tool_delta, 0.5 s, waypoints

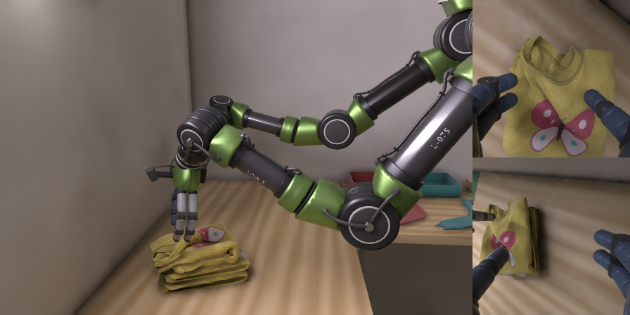R -114 296 1088, -35 80 -49, -23 44 87, 89, tips 0 -54 146, 12 52 147, -12 53 147. L -136 347 856, -19 98 -4, -32 -2 95, 70, tips 0 44 146, 12 -43 147, -12 -43 147. Base. Camera 467, -1 23 97, 100 3 0

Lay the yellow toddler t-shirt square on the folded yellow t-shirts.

R500500500t500500500i500500500m500500500 L492503542504487498506t500503500i500497500m500498500 B500500500
